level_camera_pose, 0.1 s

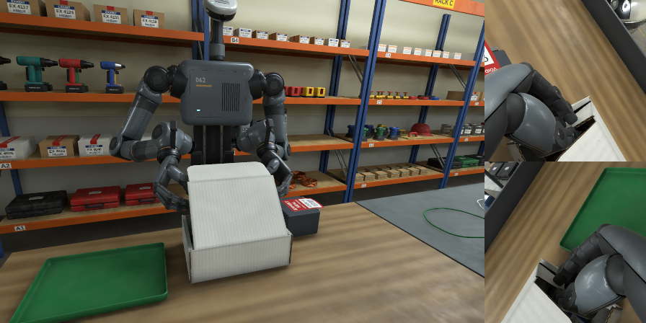R -126 287 597, 78 47 -42, -62 45 -65, 7, tips 19 32 125, 24 55 125, 6 57 126, -13 52 121. L 91 284 667, -39 46 -80, -87 -47 16, 7, tips 18 -32 125, 24 -54 125, 6 -57 126, -13 -52 121. Base. Camera 439, 1 29 96, 100 -4 0
R468572399578547458438545435007t500500500i500500500m500500500r500500500 L523571417461546420413453516007t500500500i500500500m500500500r500500500 B500500500

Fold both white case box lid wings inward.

R463569402579547460439546435007t499499500i500500499m500501500r500501500 L525568422460545420414453517006t499500500i500499500m500499500r500499500
